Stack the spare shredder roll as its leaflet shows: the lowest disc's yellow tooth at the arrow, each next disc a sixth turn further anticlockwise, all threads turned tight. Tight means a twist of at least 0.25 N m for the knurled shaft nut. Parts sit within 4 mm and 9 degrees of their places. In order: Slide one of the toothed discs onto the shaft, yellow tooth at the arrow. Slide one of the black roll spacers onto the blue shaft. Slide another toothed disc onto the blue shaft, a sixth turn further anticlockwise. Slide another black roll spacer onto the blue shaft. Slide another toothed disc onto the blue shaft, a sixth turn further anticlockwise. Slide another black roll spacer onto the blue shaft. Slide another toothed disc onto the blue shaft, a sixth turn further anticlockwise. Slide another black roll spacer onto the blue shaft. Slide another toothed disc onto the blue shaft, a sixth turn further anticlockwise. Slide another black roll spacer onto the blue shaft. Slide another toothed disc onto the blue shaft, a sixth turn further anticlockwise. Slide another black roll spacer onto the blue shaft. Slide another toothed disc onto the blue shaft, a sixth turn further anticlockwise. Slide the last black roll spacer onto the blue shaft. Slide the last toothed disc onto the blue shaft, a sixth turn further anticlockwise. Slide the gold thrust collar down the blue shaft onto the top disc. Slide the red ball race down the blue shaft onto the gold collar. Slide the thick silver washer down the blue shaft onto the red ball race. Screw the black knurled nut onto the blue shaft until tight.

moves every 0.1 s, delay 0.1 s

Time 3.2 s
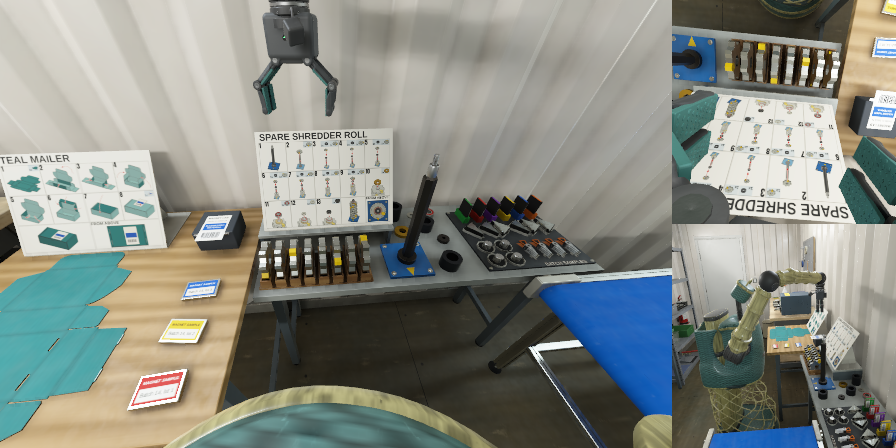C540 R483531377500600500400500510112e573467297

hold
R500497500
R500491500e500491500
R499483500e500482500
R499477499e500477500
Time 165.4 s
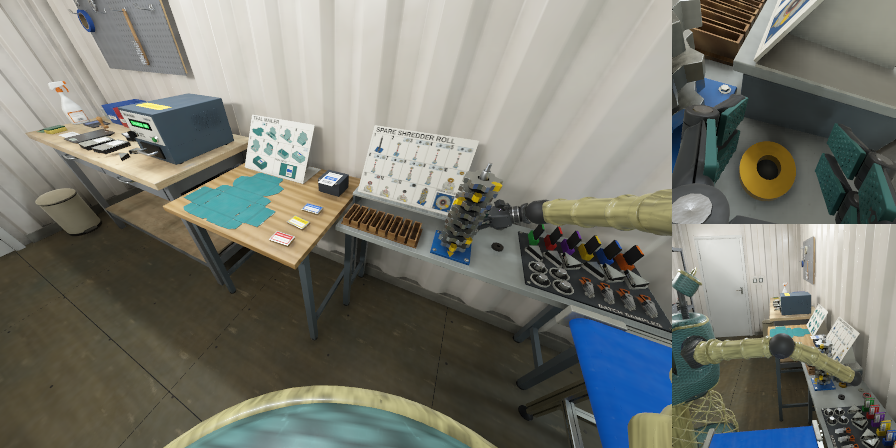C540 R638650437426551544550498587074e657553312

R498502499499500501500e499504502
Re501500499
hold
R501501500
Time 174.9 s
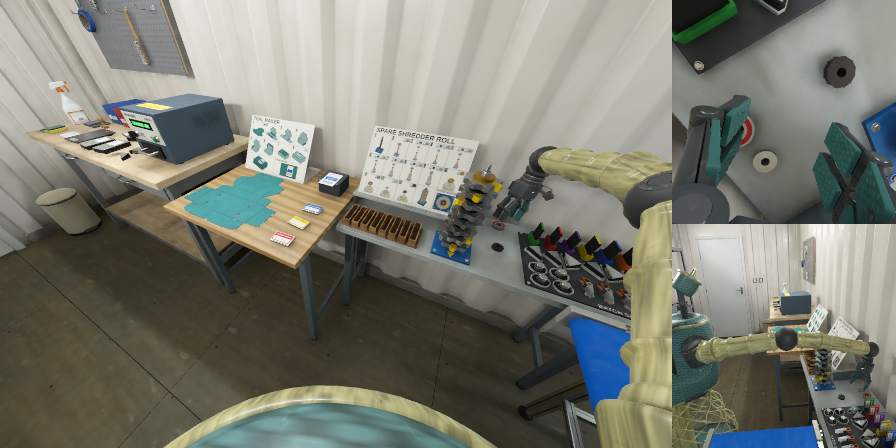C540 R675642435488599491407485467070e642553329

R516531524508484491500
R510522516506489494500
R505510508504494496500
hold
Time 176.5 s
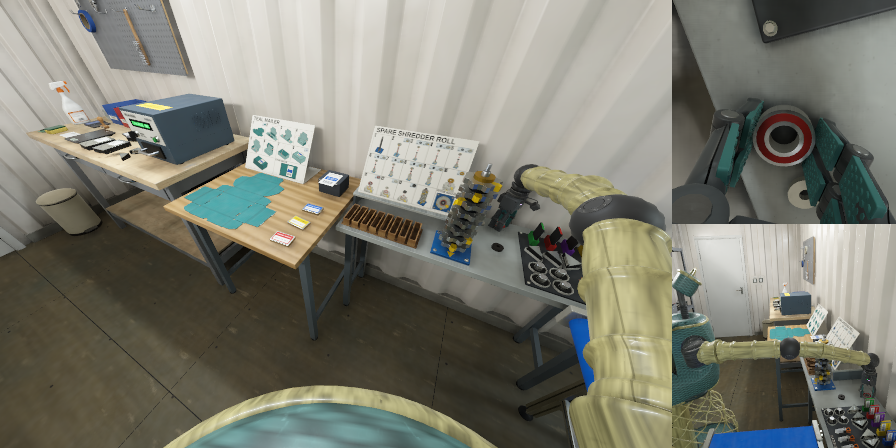C540 R681659444500600500416500446049e635571337

R499499500500500500490
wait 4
R499499499
hold
hold
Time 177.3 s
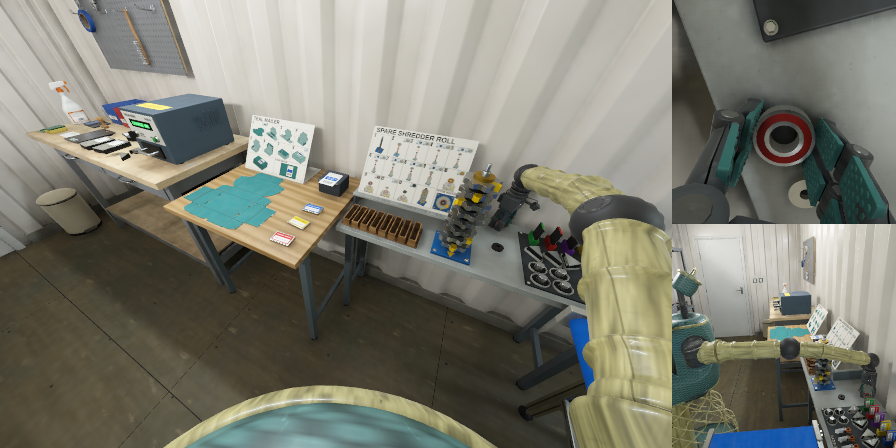C540 R681659444500600500416500446049e635571337

hold
R499487499
R497473498500498500500
R491455495500492500500e511464486
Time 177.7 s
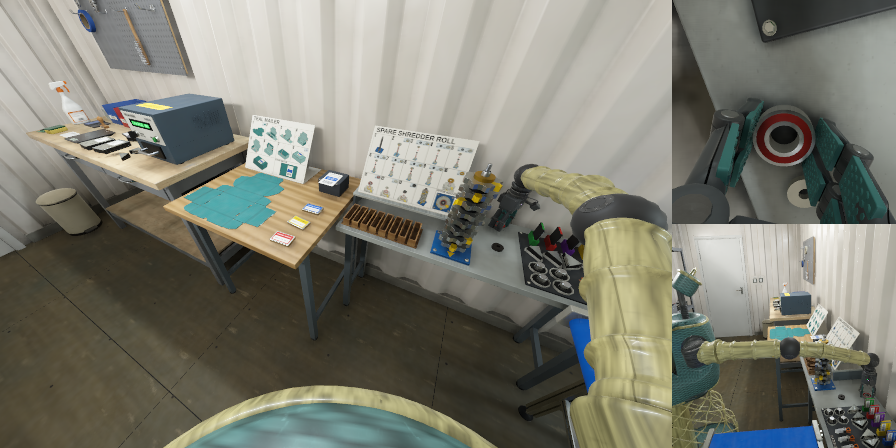C540 R680658444500600500416500446049e636569336

R482446491500486500500
R475442488500480500500
R470443485499475500500
R468444483499473500500
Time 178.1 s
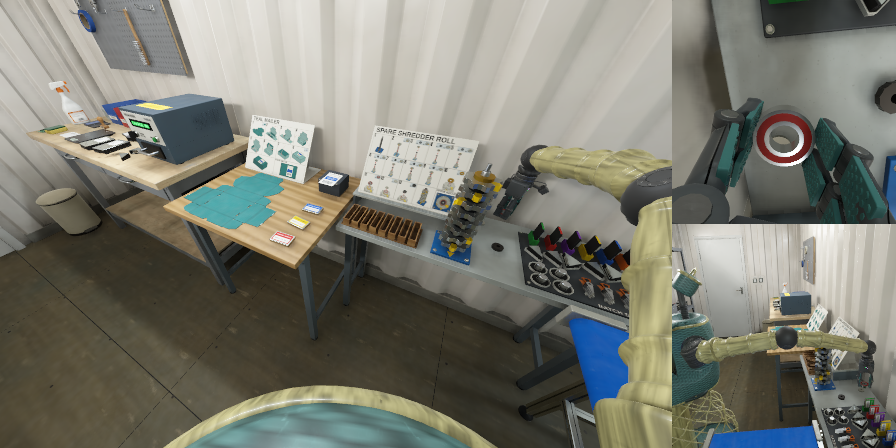C540 R674637441500600501428501431049e641549328

R467444483499473501500e509459473
R467444483499474501500e507464474
R467444484499473501500e504467476
R467445484499473501500e503470478
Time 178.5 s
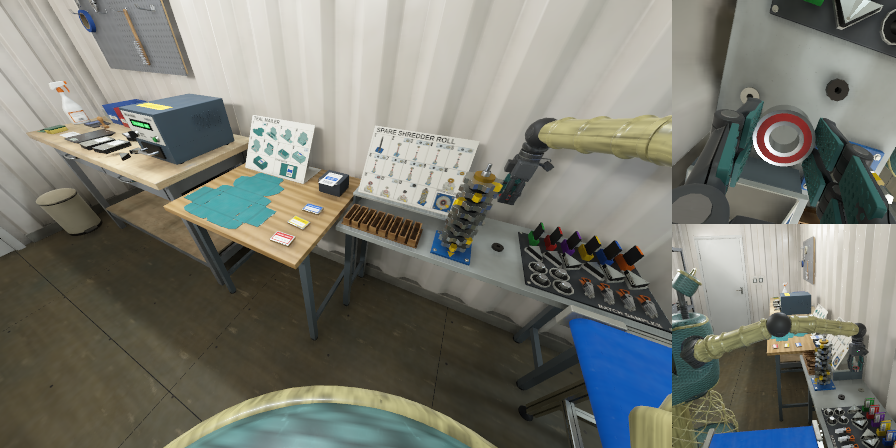C540 R660613434500600501460501408049e645530316

R467444484499473501500e501472479
R467444484499473500500e500474480
R467445484499474500500
R464448483499477501500
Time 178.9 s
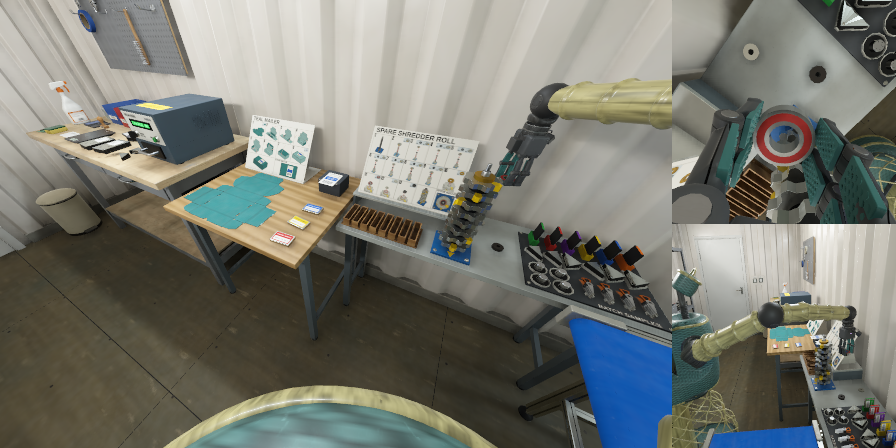C540 R647590426500600501499501400049e646517307

R461450481499481501500
R457455480500488500500
R455461479500493500500e495479484
R459473481
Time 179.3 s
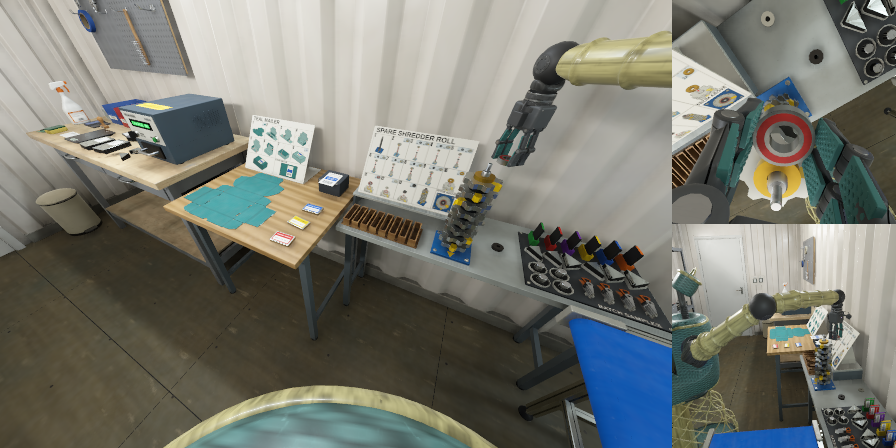C540 R631569418500600501526501403049e644506298

R468487486499499501500
R480504492
R490515496
R496513499
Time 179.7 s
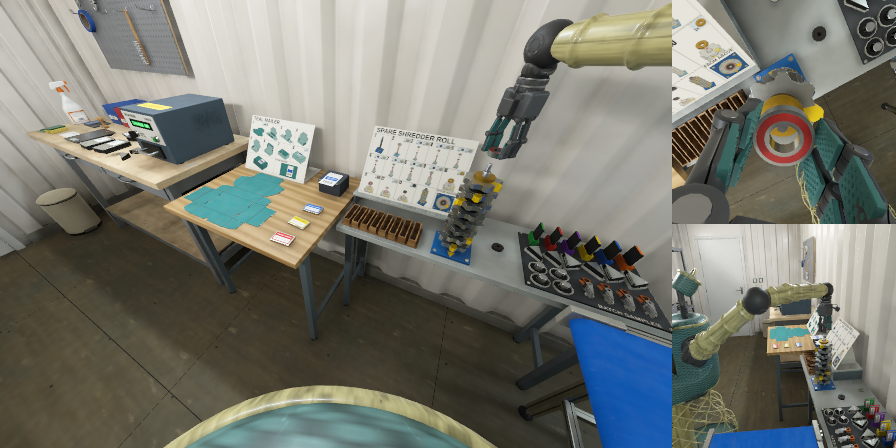C540 R618563412500600500529500404049e643501294

hold
hold
hold
R498510499
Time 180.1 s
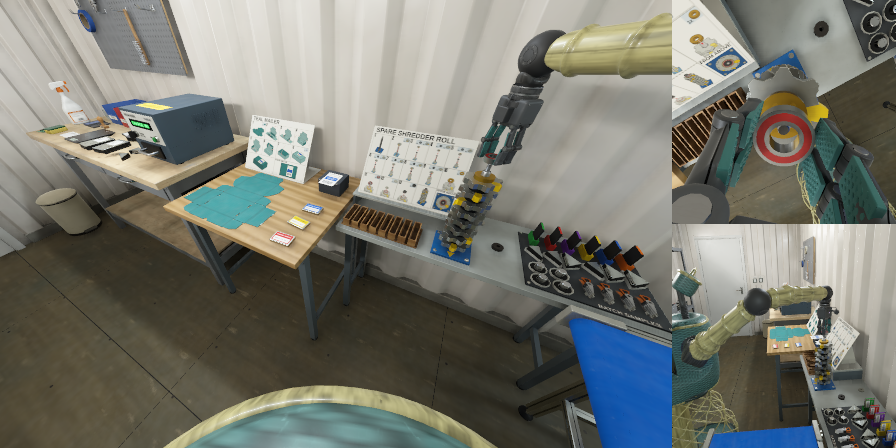C540 R617567411500600500529500404049e644502294

R498520499500499499500
R499521500
R499515500e505507502
R499512500
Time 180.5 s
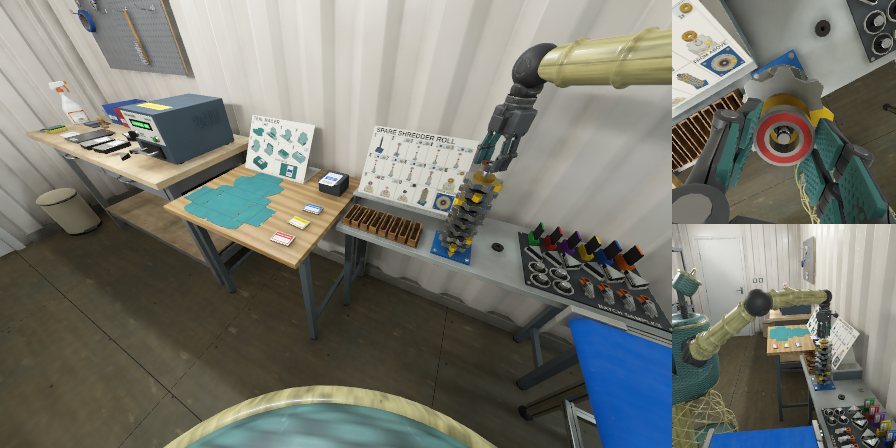C540 R616573411501600500529500404049e644503295

R500510500
R500507500
R499503499500500500518
hold
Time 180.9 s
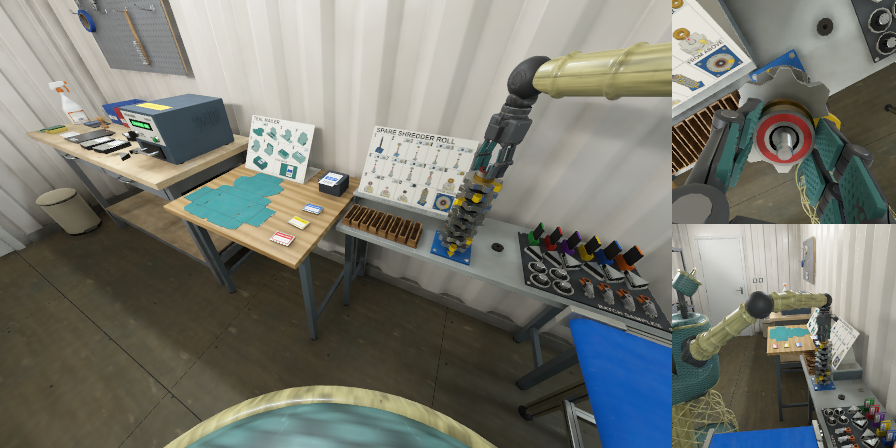C540 R617578411501600500529500404049e646506296

R499499500
hold
hold
hold
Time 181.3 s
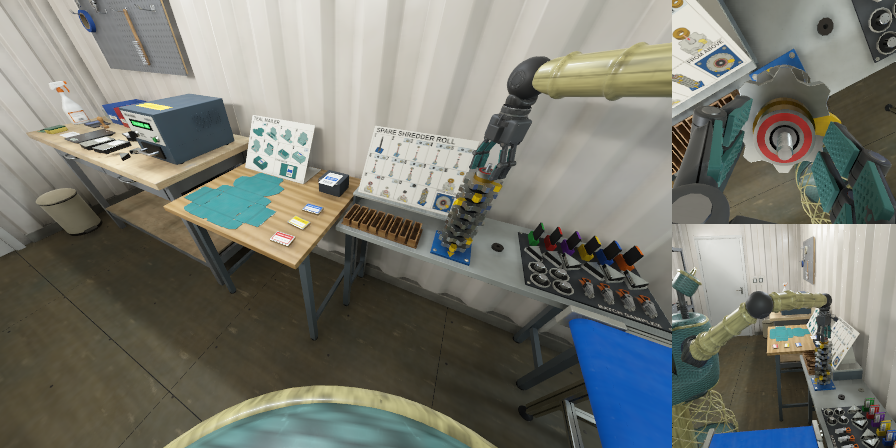C540 R616578411501600500529500404067e646506296

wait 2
R500488499501501500500
R502477499501502500497
R510476500500505500500
R520484502500509500492
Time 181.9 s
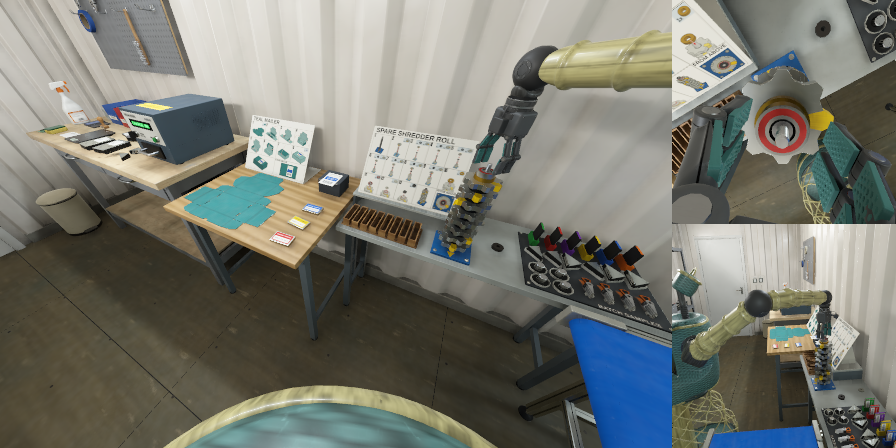C540 R617572411501600501527501404065e645504294

R536498504500515500500e505505498
R548511505500520500495e509511500
R552524508500522500500e509515505
R548533512500521500500e506517511
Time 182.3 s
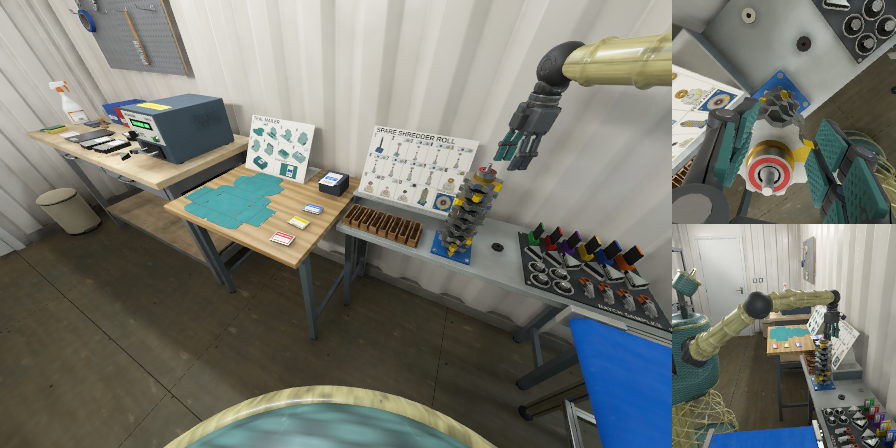C540 R634573413500600501503501400054e647505294

R537542517500517500500e503521518
R527549522500513499500e500524525
R519554525500509499500
R514556526501507499500
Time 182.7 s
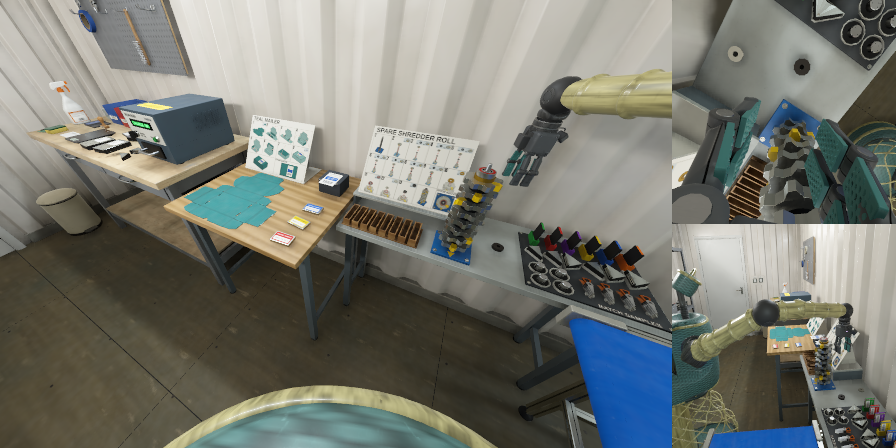C540 R650592421500600500479499402054e648515301

R512557526501507499500
R512556526501507499500
R512557526501507500500e492538531
R512557526501506500500e492542530
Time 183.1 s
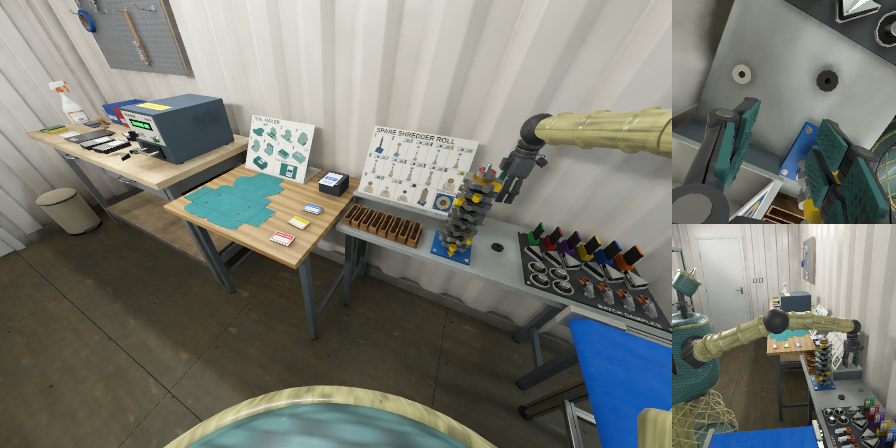C540 R655616433500600499469499405054e645527315

R513557526501506499500e489545531
R512556526501507499500
R511555525501507499500
R510551524501506500500
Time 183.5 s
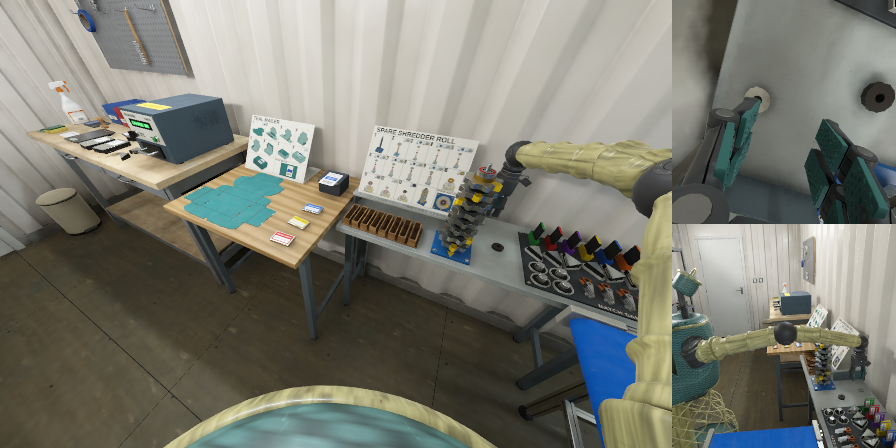C540 R661640443499600499459499409054e640547329

R508541518501504500500
R505529512501503499500
R501514506
hold
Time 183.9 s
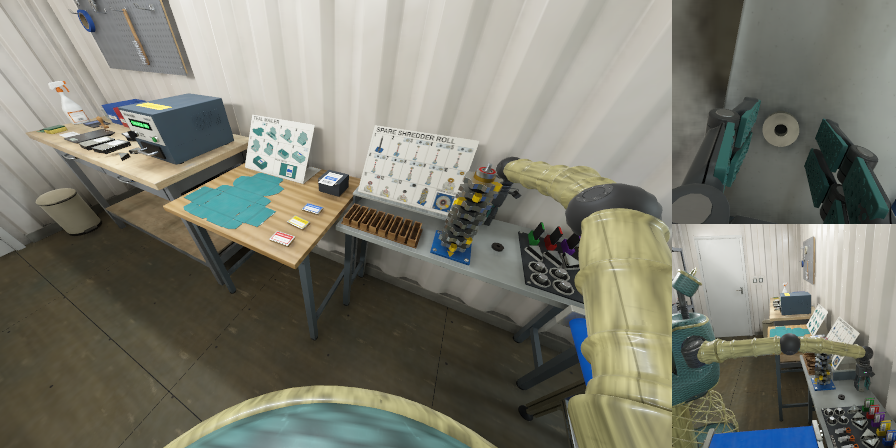C540 R665656450499600499454499411054e632566339

hold
hold
hold
hold
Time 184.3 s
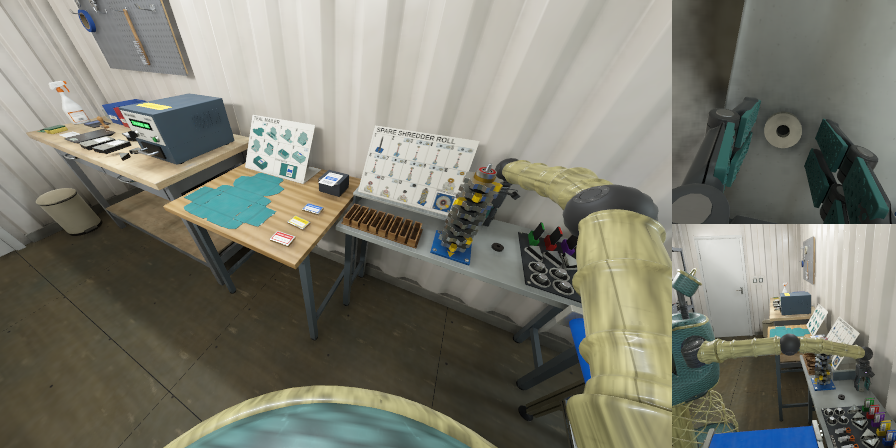C540 R665656451500600500454500411054e631567339

R499504500
R499508501
R499508501
hold
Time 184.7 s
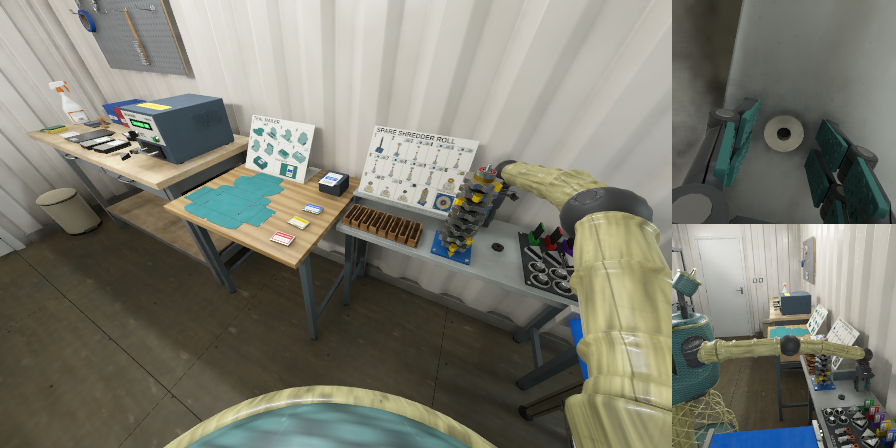C540 R665659451500600500454500411054e631568340

R499500500
R499499500500500500460
R499500500500500500460
R500500500500500500460
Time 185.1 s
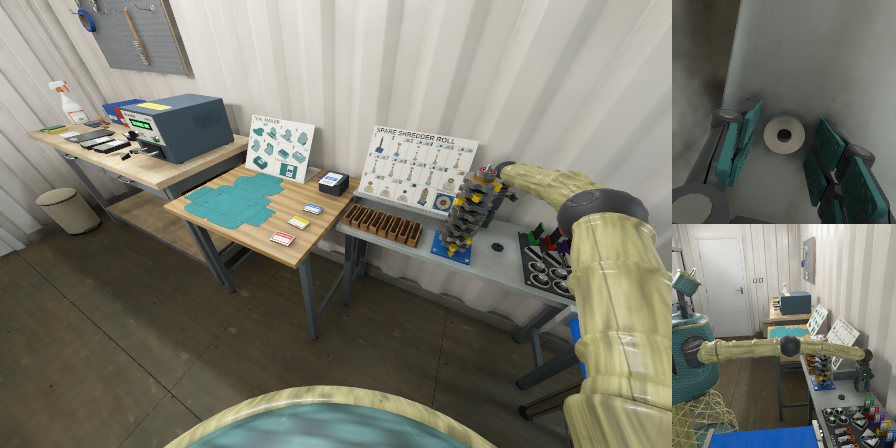C540 R665659451500600500454500411042e631569340

R500499499500500500468
hold
hold
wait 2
R499488500
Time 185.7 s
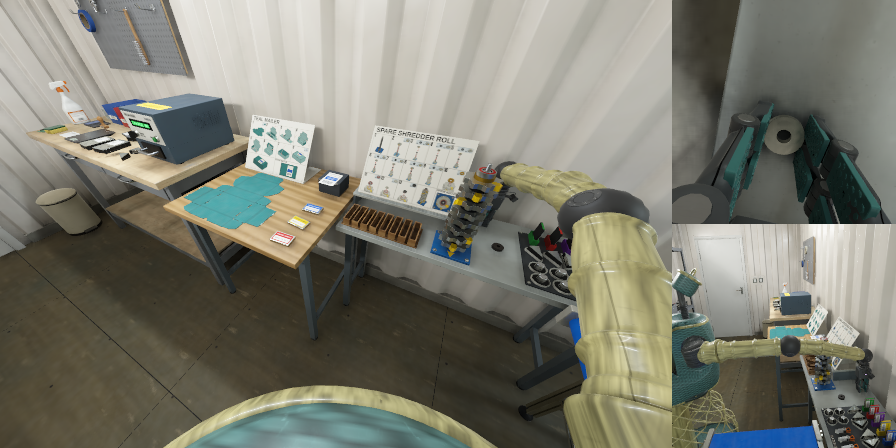C540 R665659451500600500454500411031e631569340

R498474499500499500500
R493457496500494500500
R487448492500488500500e513459483
R482442488500482500500
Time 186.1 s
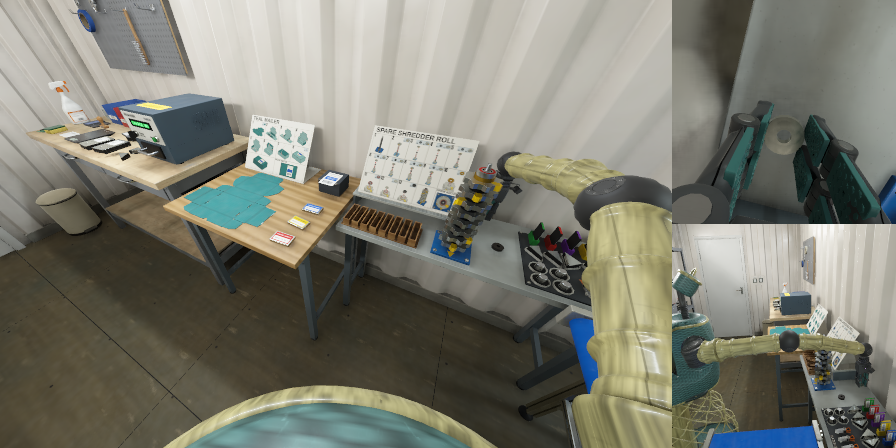C540 R663647450500600500460500409031e632561338

R478442485500478500500
R476443485499476500500
R475443485499476501500
R475443485499475501500
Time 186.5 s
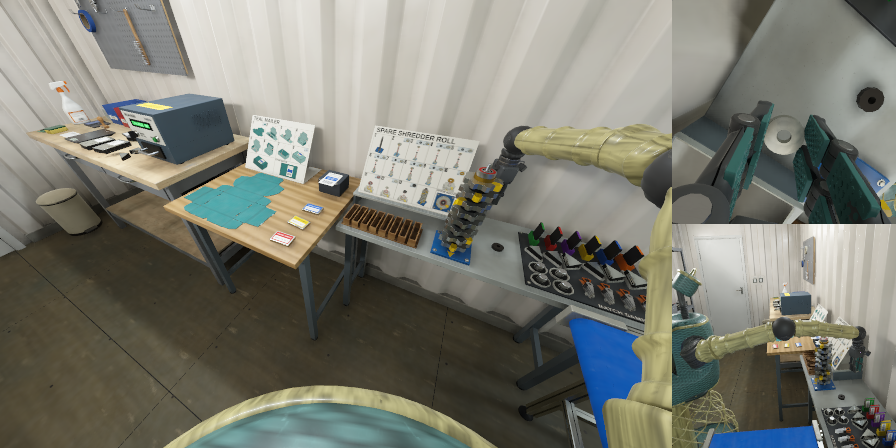C540 R654622444500600501491501400031e638541328

R475442484499475501500e506468478
R475442484499476500500e505472480
R475443485499476500500
R475444484499476500500
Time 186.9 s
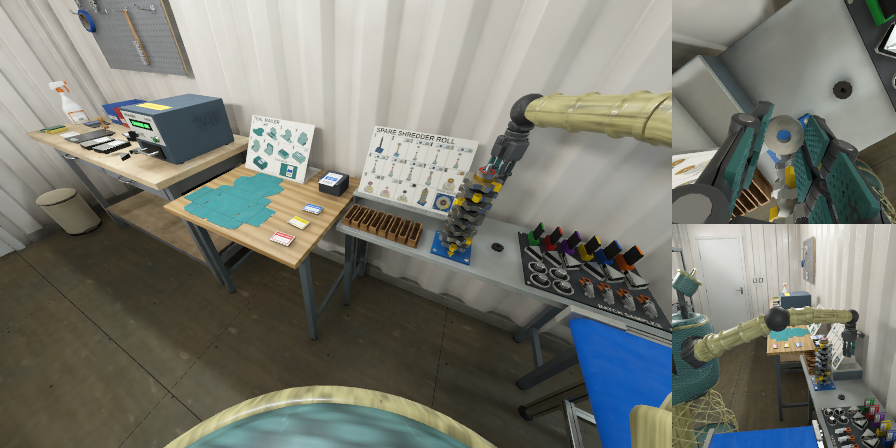C540 R643598437500600501527501404031e641526318

R474445483499476500500
R472447478499479501500
R469452473499482501500e506478475
R467459467499485501500e509480472
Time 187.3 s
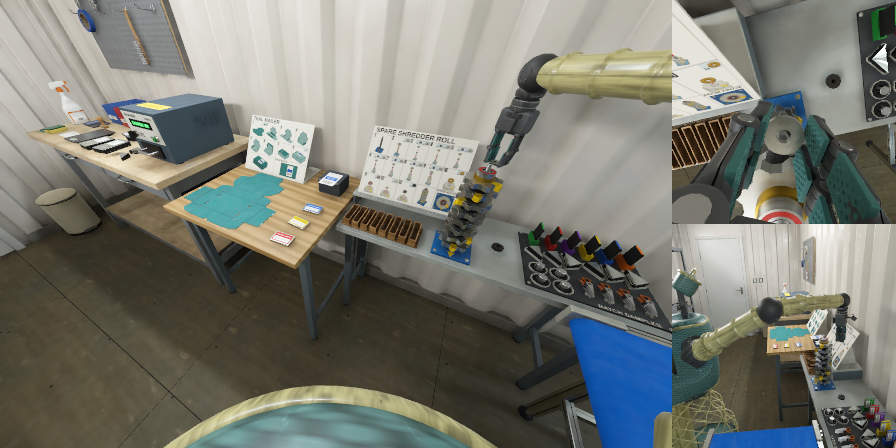C540 R632575428500600500556500417031e641514310

R467466465499488500500e508481471
R471479468499491500500
R476491475499493501500
R486507485499494501500
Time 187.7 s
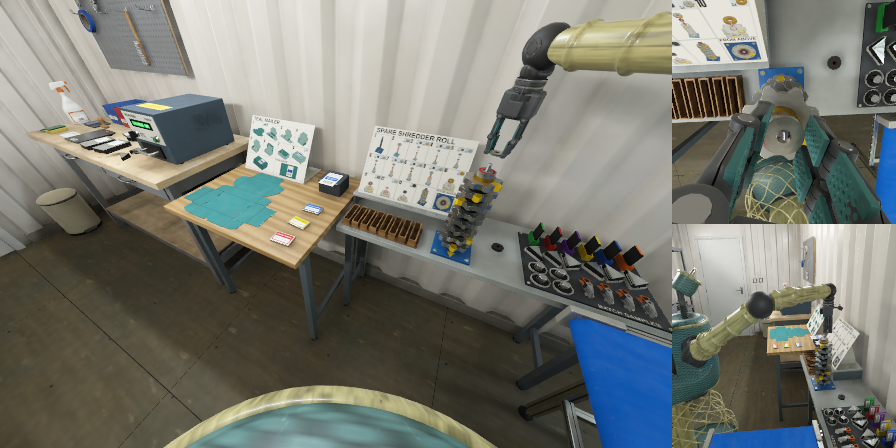C540 R620563415501600501569500428031e645506298

R494516493499496501500
R497513498
R498505499500499500500
hold
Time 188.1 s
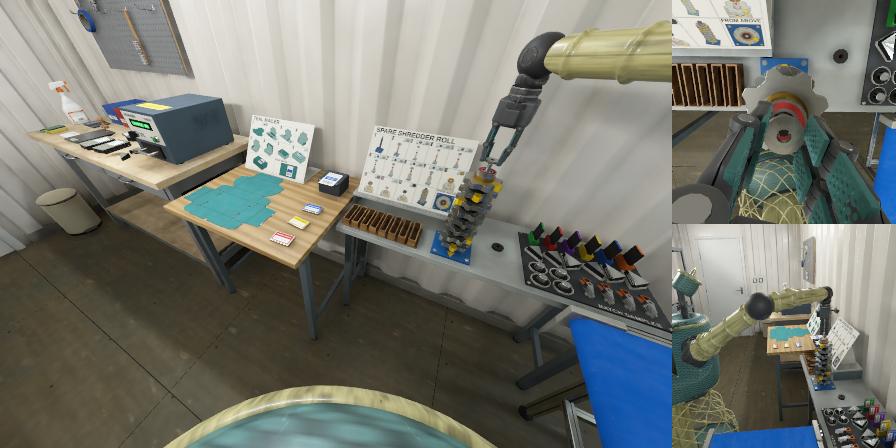C540 R617568411500600500573500431031e647506295

hold
hold
R500502500
R499504500
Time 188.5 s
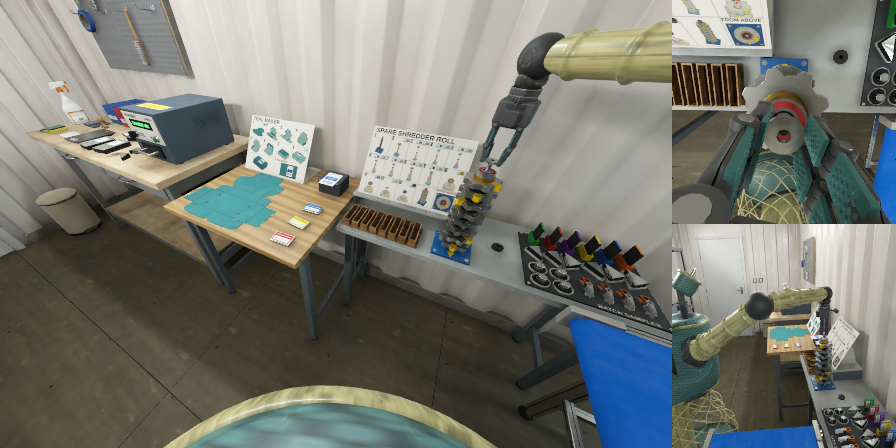C540 R617568411500600500573500432031e647506295

R499505500
R499505500
R500506500
R500506500
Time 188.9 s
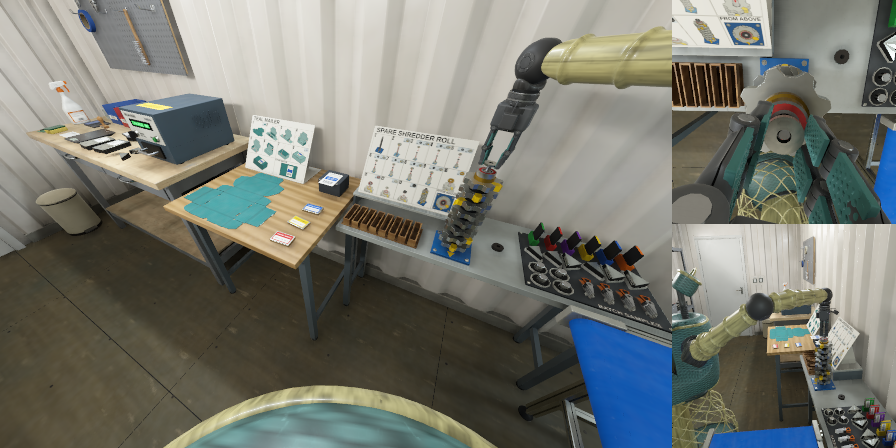C540 R617570411500600500573500432031e647507295

R499505500
R499505500
R499505499
R499505499
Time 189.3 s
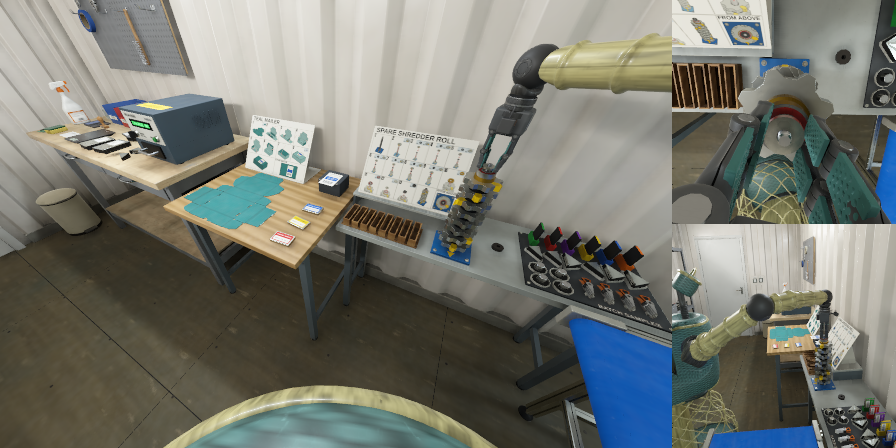C540 R617573412500600500573500432031e648508295

R500505500
R500503500
R499501500
hold
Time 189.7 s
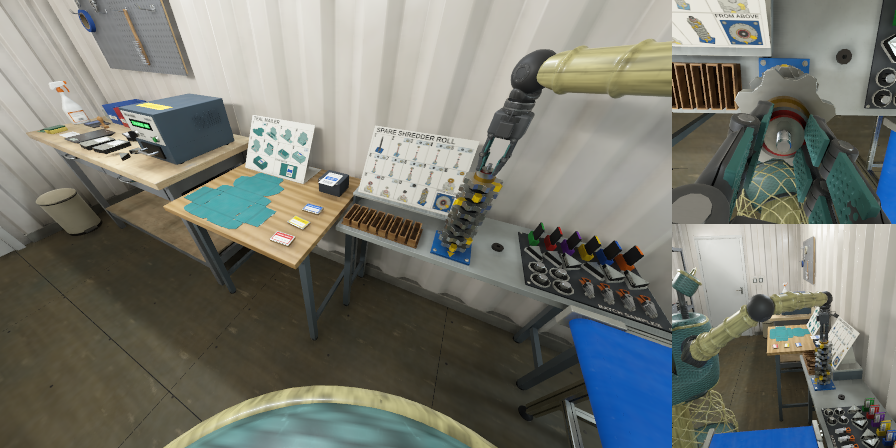C540 R617575411500600500573500432031e648508295

hold
R499499500500500500516
hold
hold
R500499500
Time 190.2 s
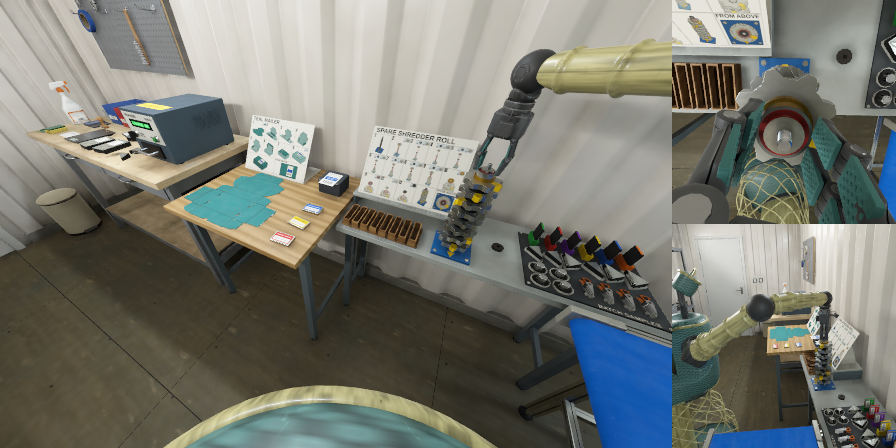C540 R617575411500600500573500432048e648508296

hold
hold
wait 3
R499487499
R500474499e498495497
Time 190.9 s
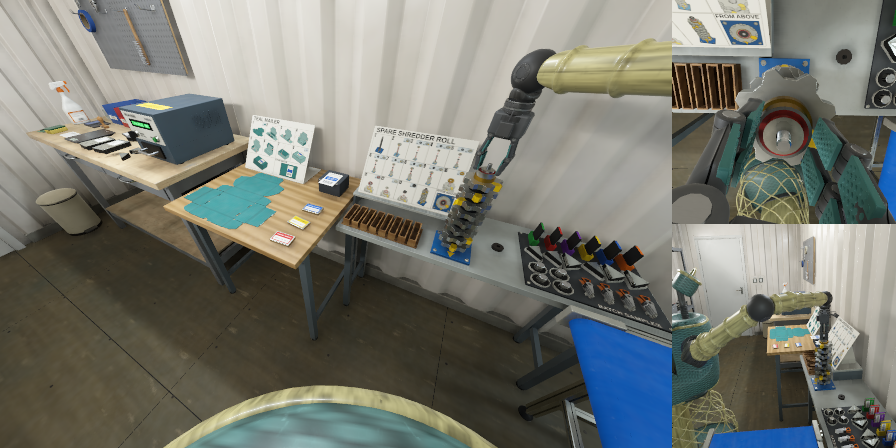C540 R617574411500600500573500432048e648508295

R505462496500502500500
R513462492500503500503
R525479486500506500500
R535504481500508500504
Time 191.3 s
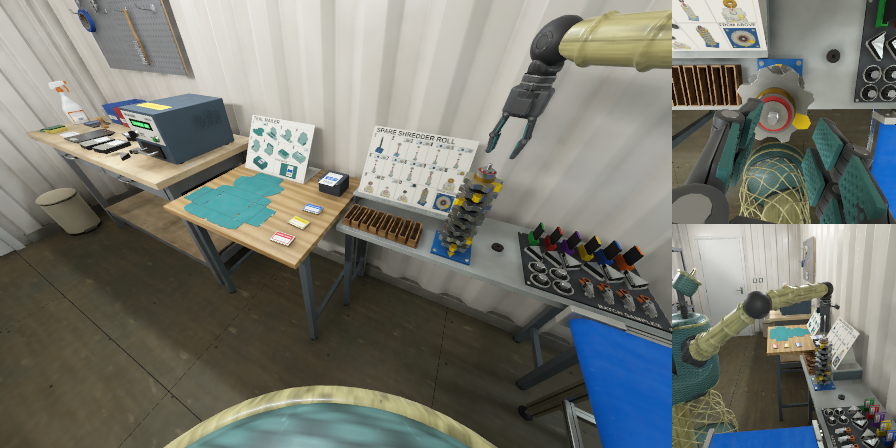C540 R621560409500600501571501430050e648505292

R541527479500509500500e526516477
R542540478499509500500e528522477
R540546480499510500500e526523480
R537549484500510499503e522522483
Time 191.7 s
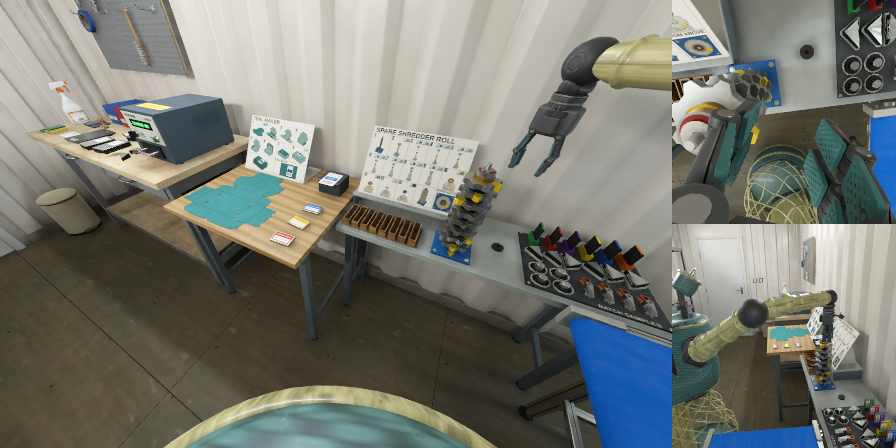C540 R638572400500600500561500420053e657510283

R533552489500510499500e518523490
R529556495500510500500e515523496
R524559501500509500500e510521504
R520560506500509500500e506521511
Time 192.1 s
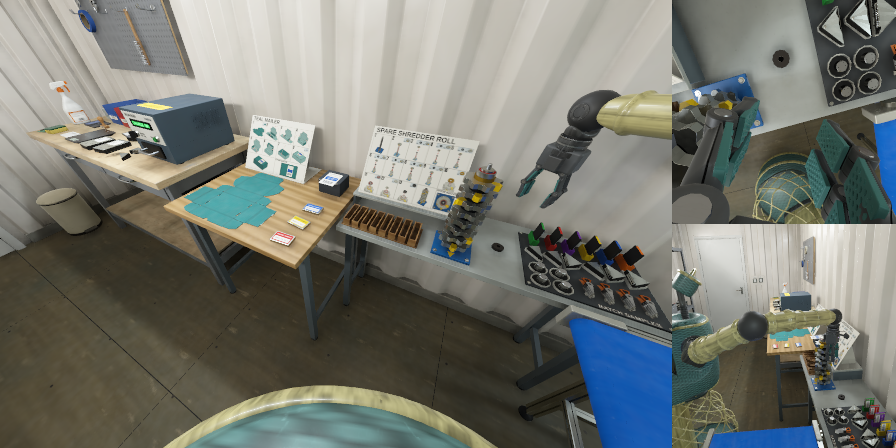C540 R653596397499600500548500412056e666520278

R514560512500509499500e502521519
R510560517501509499500
R507561520501508499500
R506561520501508500500
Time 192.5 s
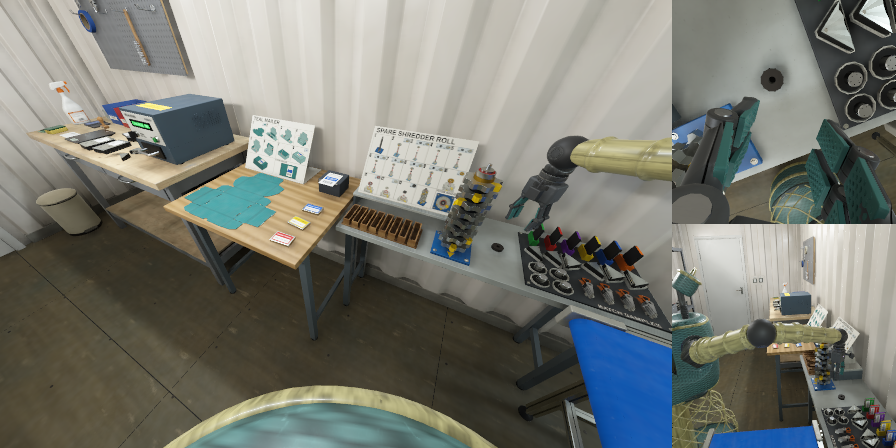C540 R659622403500600500536500407056e667529286

R505559518501508500500e494525529
R504556515501508500500e494526527
R502545509501506499500e496521519
R500532505501504499500
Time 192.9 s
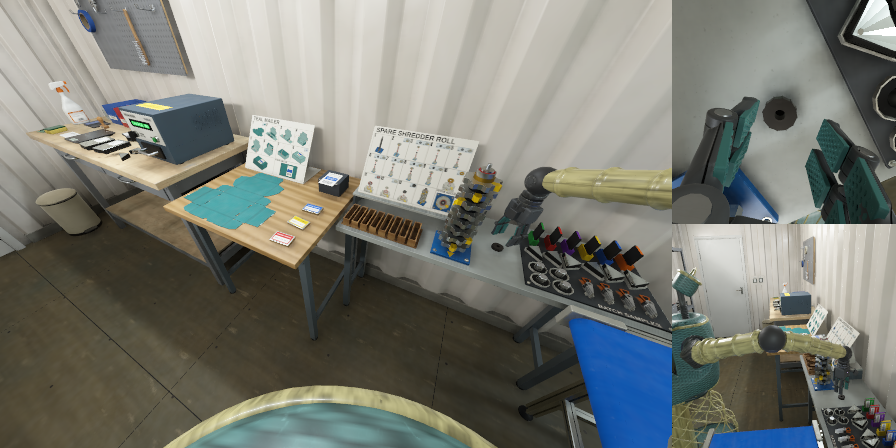C540 R661648409499600499525499403056e663539299

R498515502
R498503501501501500500
hold
hold
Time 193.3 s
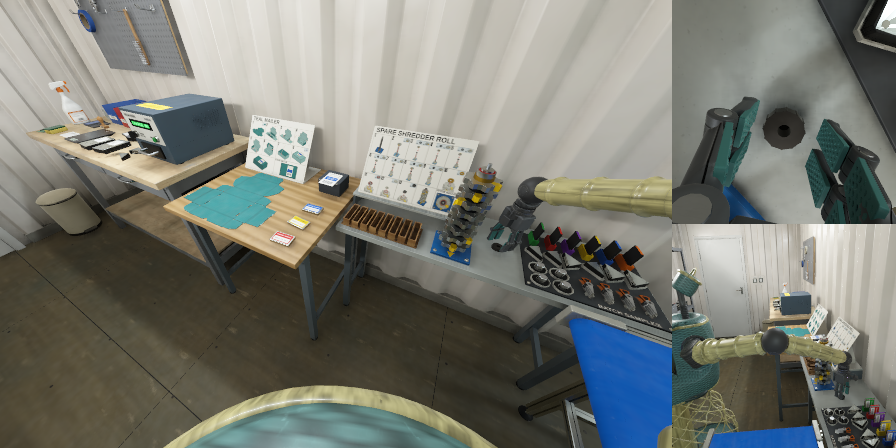C540 R661654410500600500522500402056e662543302

R499508499
R499515499
R500512500
R500503500500500500460
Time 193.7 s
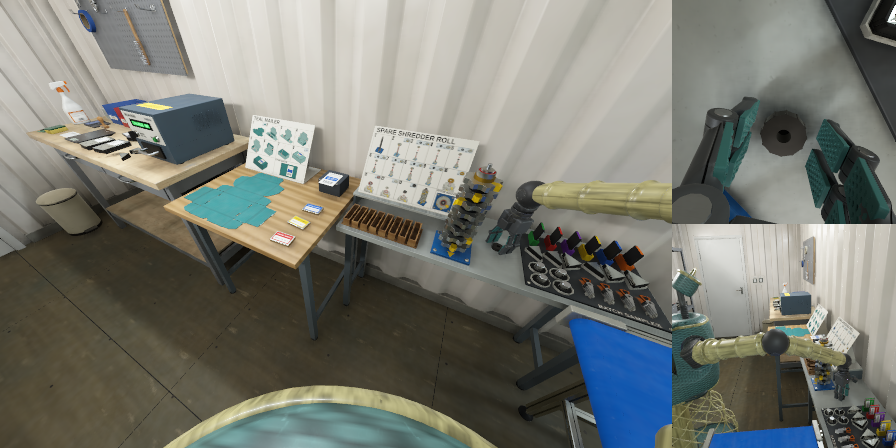C540 R661658410500600500522500402056e662545303

R499500499500500500460
R499500499500500500460
R500500500500500500464
hold
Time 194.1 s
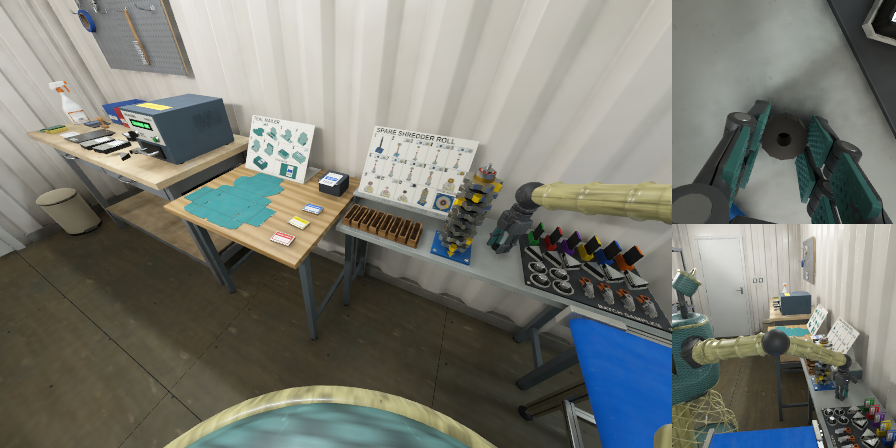C540 R661658410500600500522500402036e662545303

hold
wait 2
R498489499500498500500
R497476498500495500500
R494459495500488500500
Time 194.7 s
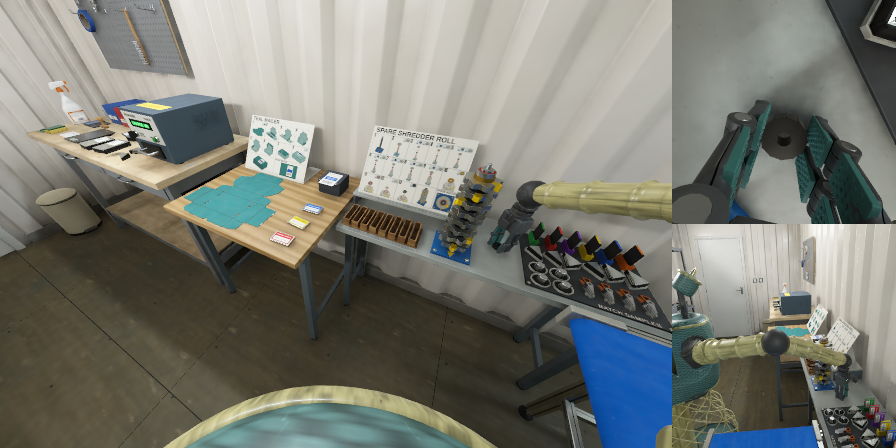C540 R661656410499600500524500403035e662544302

R490448493500481500500e506482479
R488440492500477500500e507481477
R489440490499475500500e505481478
R488439490499475500500e503480480
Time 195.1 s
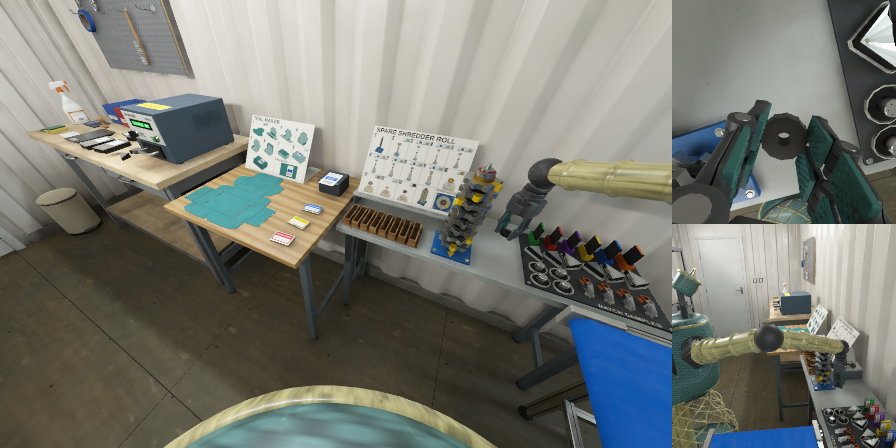C540 R658634407500600501550501413035e665537294

R488439491499475500500e502482481
R488438491500475500500e501483483
R488438491499475500500e500484484
R487438491499475500500
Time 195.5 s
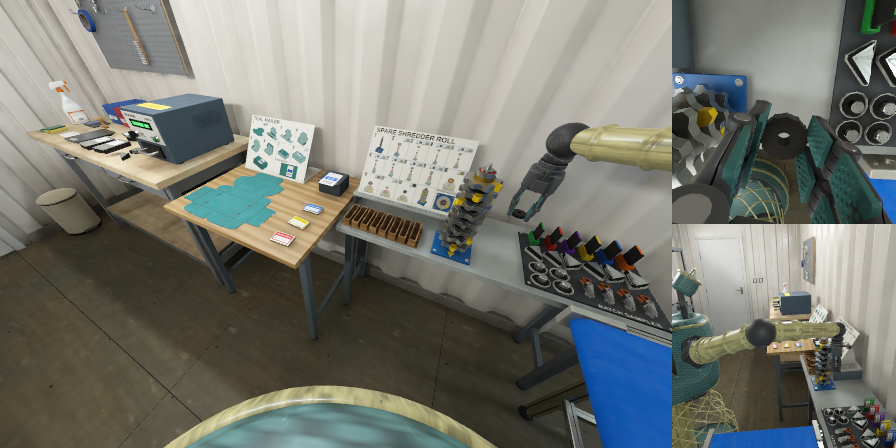C540 R653608403500600501578501438035e666529285

R485439493499476500500
R480441497499477500500
R473444502499479500500e489482503
R464450508500483500500
